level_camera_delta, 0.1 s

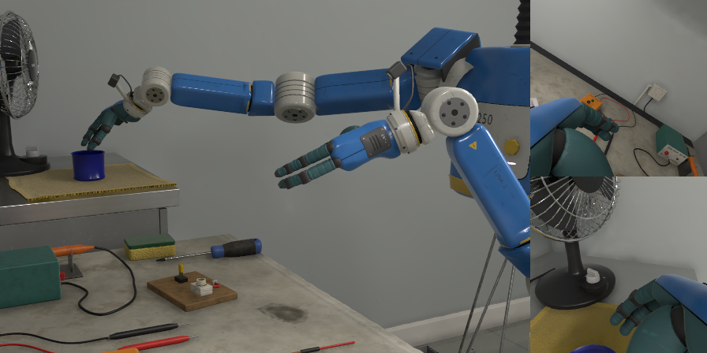R -419 222 1592, -60 76 -27, -41 0 91, 43, tips 15 18 124, 21 76 126, 4 75 125. L 60 170 1006, -70 37 61, 58 -21 79, 96, tips 15 12 123, 21 -106 124, 4 -106 125. Base. Camera 413, 0 19 98, 100 1 0

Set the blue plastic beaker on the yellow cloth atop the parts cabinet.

R528458513500500500504t500498500i500502500m500503500 L500500500500500500500 B500500500
